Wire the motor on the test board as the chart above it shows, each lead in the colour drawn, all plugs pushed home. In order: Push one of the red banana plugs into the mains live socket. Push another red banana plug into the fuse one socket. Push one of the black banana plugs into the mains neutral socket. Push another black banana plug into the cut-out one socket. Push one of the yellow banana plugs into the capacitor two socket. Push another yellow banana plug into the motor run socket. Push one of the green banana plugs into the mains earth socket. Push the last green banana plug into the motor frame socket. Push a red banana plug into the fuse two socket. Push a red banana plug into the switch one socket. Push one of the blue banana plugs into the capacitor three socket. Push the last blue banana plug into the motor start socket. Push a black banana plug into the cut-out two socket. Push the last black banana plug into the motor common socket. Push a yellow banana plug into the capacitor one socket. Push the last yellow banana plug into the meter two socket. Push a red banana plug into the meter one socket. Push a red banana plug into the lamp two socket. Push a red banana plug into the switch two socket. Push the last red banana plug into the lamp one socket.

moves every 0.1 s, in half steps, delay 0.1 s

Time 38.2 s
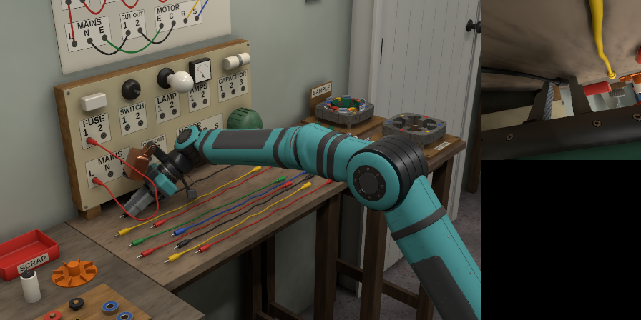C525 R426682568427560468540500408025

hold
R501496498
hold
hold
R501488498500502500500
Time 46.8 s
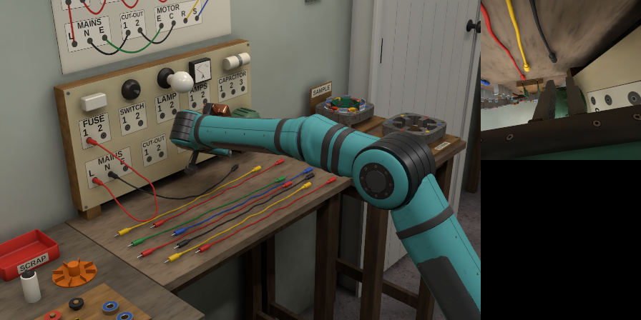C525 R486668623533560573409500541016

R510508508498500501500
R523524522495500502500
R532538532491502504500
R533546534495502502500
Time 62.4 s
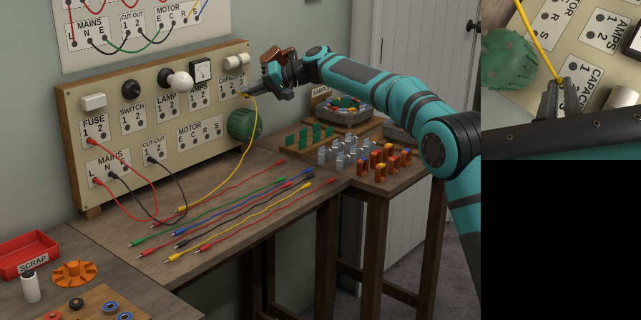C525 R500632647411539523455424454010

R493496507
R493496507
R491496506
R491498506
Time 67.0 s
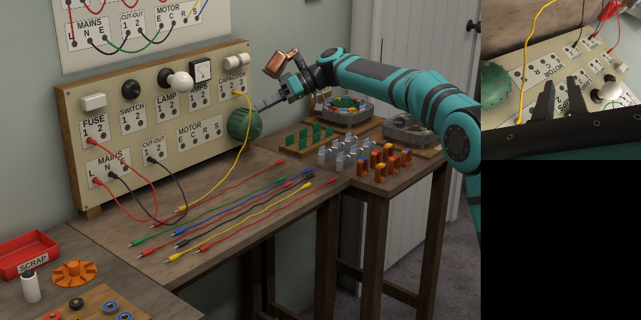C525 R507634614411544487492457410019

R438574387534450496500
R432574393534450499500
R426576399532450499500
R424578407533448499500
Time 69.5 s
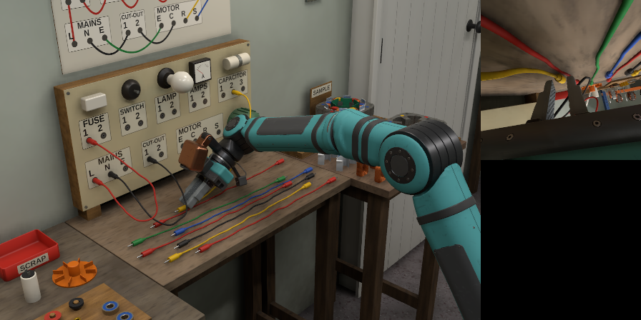C525 R461680573435560453558500419019

R493498503
R491498509
R490496510
R490496510
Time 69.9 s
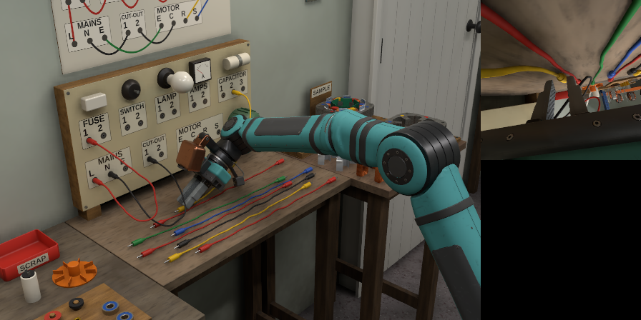C525 R459680574435560453559500419019

R491498509
R496500505
R499504502
R501504498
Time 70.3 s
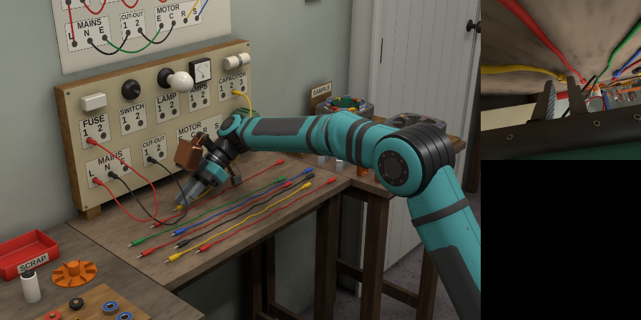C525 R458681575435560453559500419019

hold
R501500498
hold
R501498498500500500481
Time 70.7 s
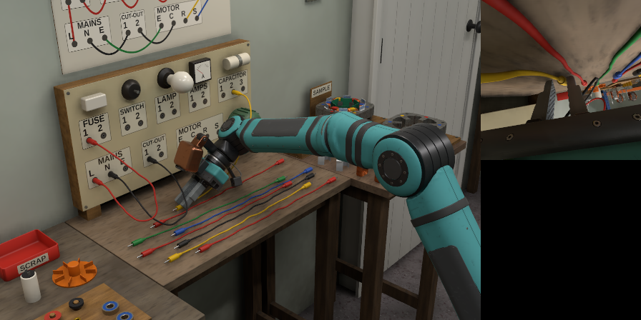C525 R458682575435560453559500419019

hold
hold
hold
hold
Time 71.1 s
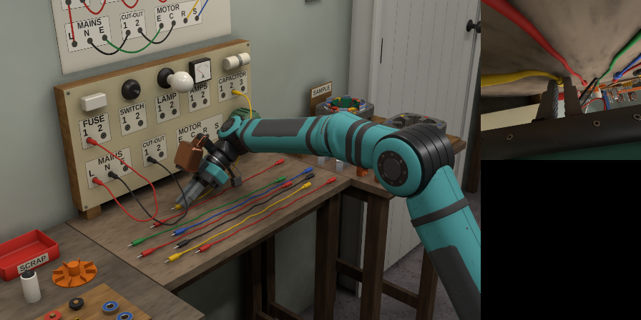C525 R458682575435560453558500419010

hold
R506494502
R513490509
R528480530496504502500
R541470552488510506500
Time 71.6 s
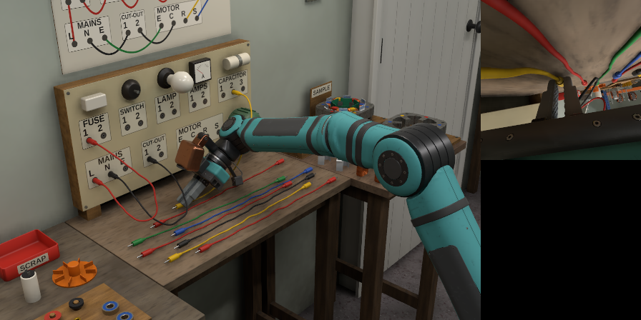C525 R459681576435560453558500419010

R542460579476522513500
R535454597466534518500
R522448598463542521500
R515442590462548522500
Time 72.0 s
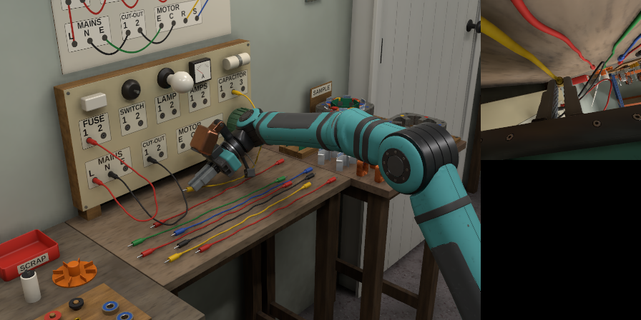C525 R465675590425549455547491412010

R518428567469552518500
R527416544476554511500
R542406519485556499500
R554402500495556486500
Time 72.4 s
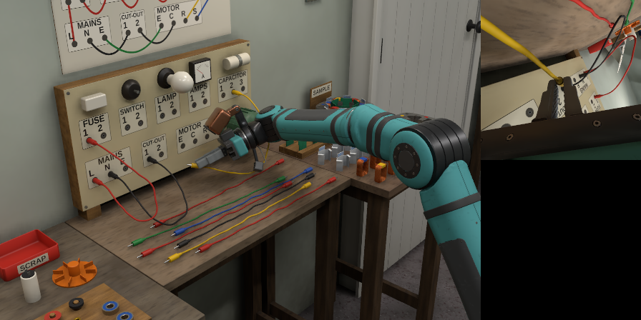C525 R469664602410534472522478405010

R563410491500556476500
R565424490505558468500
R560450506508560468500
R550474524511560469500
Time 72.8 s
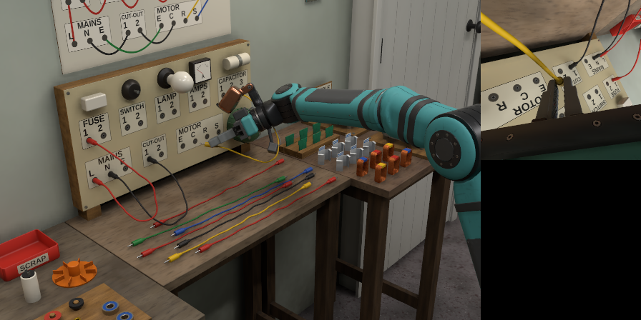C525 R479650601411546501487476404010

R537502548515562471500
R526522568518562474500
R509536584519560477500
R495544592517556480500
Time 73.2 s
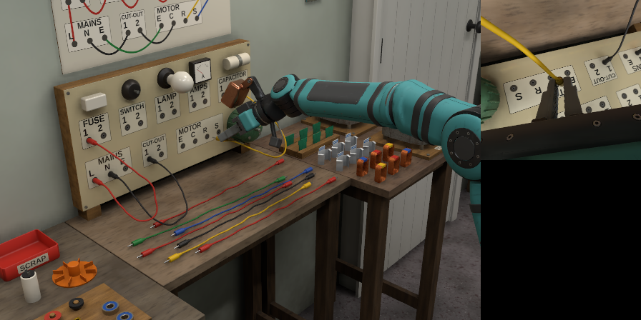C525 R485651610426558534451488414010

R480538588514544484500
R472528576510530490500
R473512549509516495500
R483504526
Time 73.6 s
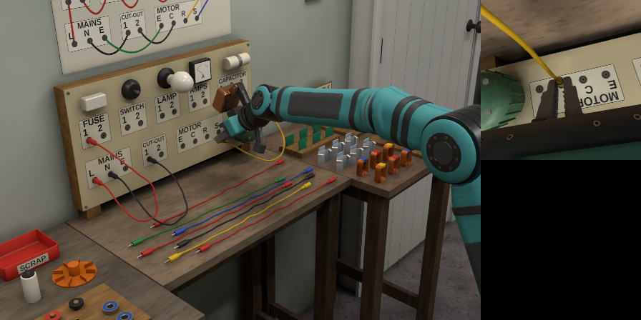C525 R481658626442561555431499428010

hold
R499494501
hold
hold
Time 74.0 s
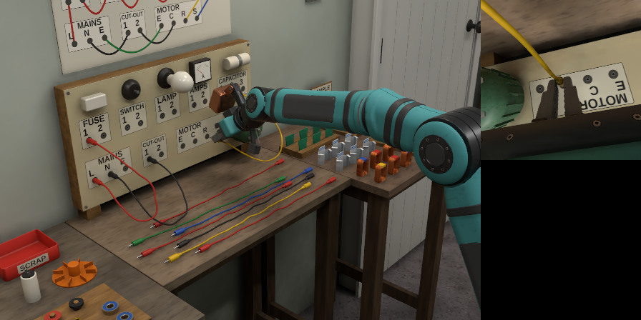C525 R480658627443560556430500429010

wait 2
R497496500
R496498504
R493498507
R491498508
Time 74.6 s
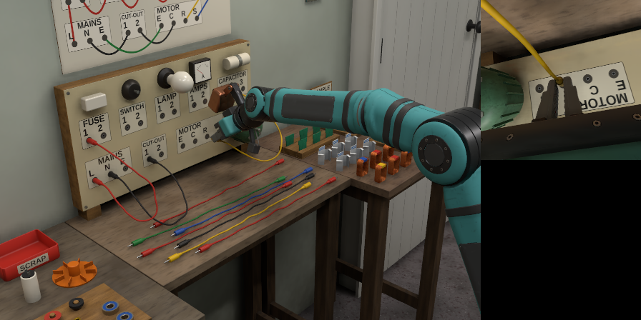C525 R480658628443560556430500429010

R491498508
R490496507
R491496506
R491496506
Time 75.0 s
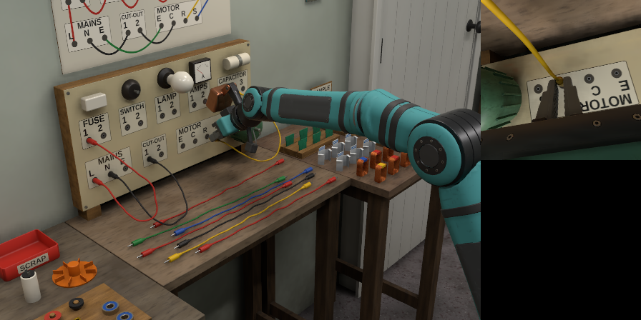C525 R478658629443560556430500429010

R490496507
R489498508503500503500
R487498510
R487498510
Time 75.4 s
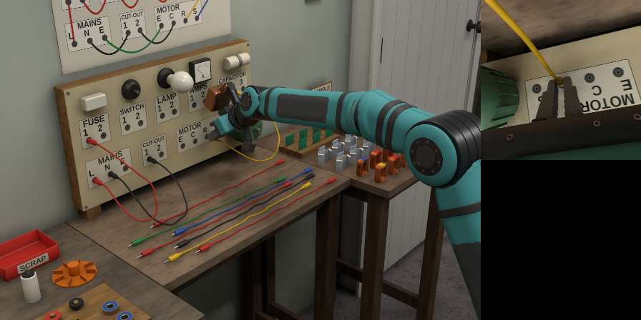C525 R477658631443560556430500429010

R484498513
R484498513
R487498510
hold
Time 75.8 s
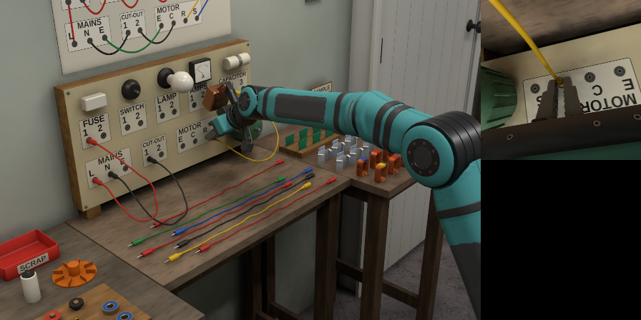C525 R476658632443560556430500429010

hold
R494496503
R500496497501500501500
R501496496
R501496496501500501510
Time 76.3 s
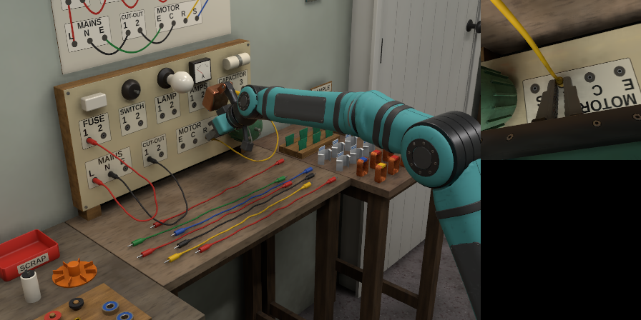C525 R476658631443561556430500429010

R500496497501500501509
hold
R503494497
hold
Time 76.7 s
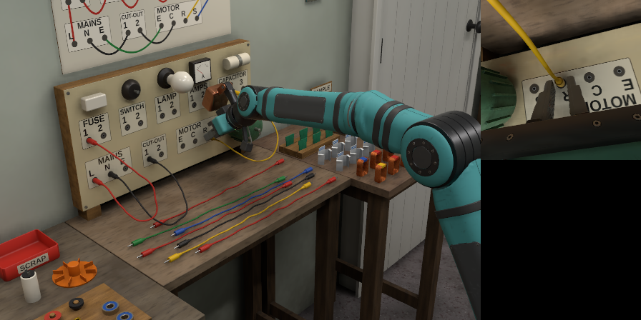C525 R476658631443560556430500429019

hold
hold
hold
R504492493
R511486489501500499500
